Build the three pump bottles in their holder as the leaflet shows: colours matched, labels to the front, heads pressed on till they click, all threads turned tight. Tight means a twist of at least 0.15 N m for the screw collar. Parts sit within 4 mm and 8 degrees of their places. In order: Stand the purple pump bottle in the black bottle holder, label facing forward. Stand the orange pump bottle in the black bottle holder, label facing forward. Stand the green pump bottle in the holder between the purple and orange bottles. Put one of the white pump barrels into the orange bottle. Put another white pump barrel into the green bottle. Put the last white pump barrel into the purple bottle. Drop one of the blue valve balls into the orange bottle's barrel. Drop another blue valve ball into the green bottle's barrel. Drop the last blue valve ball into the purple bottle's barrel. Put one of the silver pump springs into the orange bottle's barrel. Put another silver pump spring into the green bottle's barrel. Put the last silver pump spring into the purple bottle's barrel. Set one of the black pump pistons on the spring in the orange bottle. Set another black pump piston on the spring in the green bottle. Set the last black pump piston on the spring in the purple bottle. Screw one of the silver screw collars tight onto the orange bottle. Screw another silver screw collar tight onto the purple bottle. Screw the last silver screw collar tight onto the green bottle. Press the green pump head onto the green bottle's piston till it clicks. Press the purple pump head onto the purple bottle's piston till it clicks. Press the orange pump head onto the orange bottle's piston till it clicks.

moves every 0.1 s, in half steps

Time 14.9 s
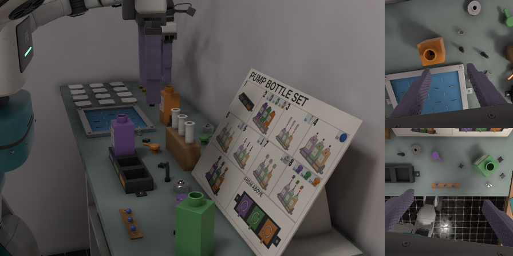C520 R481561461500600500519500402128e445508397 L479590612500600500532500405067e407535633

L520532555
L511532532502502500500
L505520513
hold
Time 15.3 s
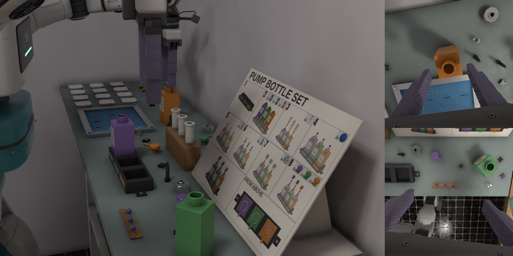C520 R481561461500600500519500402128e445508397 L482597623499600500532500405067e408537633

hold
hold
L500514500500494500500
L502530502500488500500
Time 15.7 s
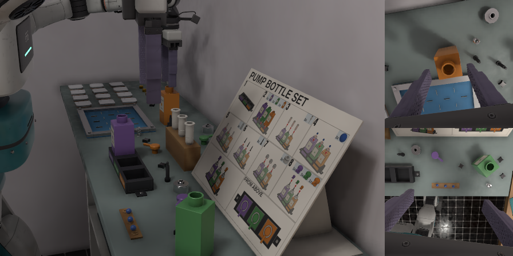C520 R481561461500600500519500402128e445508397 L482598623500600500533500406067e408537633

L502540502
L500540500
L498534500
L500526500
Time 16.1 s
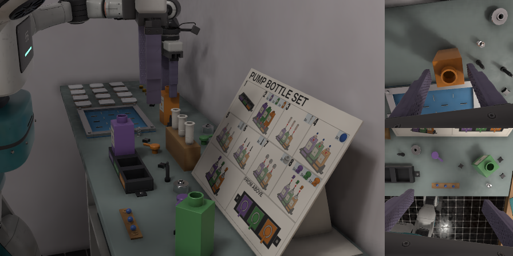C520 R481561461500600500519500402128e445508397 L482606624499600500537500407067e408540633

L502514500
L500506500
L500500500
L500500500500500500478
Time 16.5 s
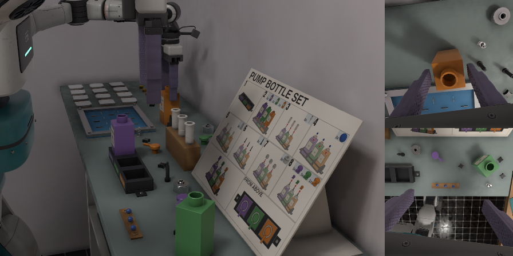C520 R481561461500600500519500402128e445508397 L482609623500600500536500407067e408541633

hold
hold
hold
hold
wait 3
